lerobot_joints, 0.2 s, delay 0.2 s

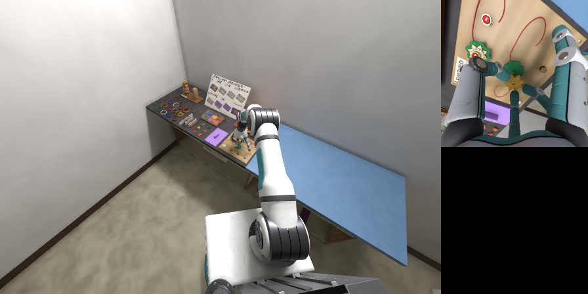R joints 6 66 67 0 47 -116, 721 -64 55, 0 0 -100, -34 94 0, 31, tips 0 -25 132, 93 -31 143, 13 18 132, -13 19 132, -93 -30 143. Torso joints 784. Camera 19 176 916, 62 -9 -78, -14 -99 0
{"j1.pos": 5.6, "j2.pos": 65.5, "j3.pos": 67.1, "j4.pos": -0.1, "j5.pos": 47.1, "j6.pos": -115.6, "grip.pos": 20, "thumb_x.pos": 0.0, "thumb_y.pos": -24.8, "thumb_z.pos": 132.4, "index_x.pos": 93.1, "index_y.pos": -30.6, "index_z.pos": 143.0, "middle_x.pos": 13.3, "middle_y.pos": 18.4, "middle_z.pos": 132.4, "ring_x.pos": -13.4, "ring_y.pos": 18.7, "ring_z.pos": 132.5, "little_x.pos": -93.2, "little_y.pos": -30.2, "little_z.pos": 143.0, "t1.pos": 783.8}

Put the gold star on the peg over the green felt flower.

{"j1.pos": 5.6, "j2.pos": 67.5, "j3.pos": 66.2, "j4.pos": -0.1, "j5.pos": 45.5, "j6.pos": -116.1, "grip.pos": 10, "thumb_x.pos": 0.0, "thumb_y.pos": -21.6, "thumb_z.pos": 130.0, "index_x.pos": 93.2, "index_y.pos": -30.6, "index_z.pos": 142.9, "middle_x.pos": 11.3, "middle_y.pos": 15.6, "middle_z.pos": 131.0, "ring_x.pos": -11.8, "ring_y.pos": 15.8, "ring_z.pos": 130.9, "little_x.pos": -92.9, "little_y.pos": -30.2, "little_z.pos": 143.2, "t1.pos": 783.7}
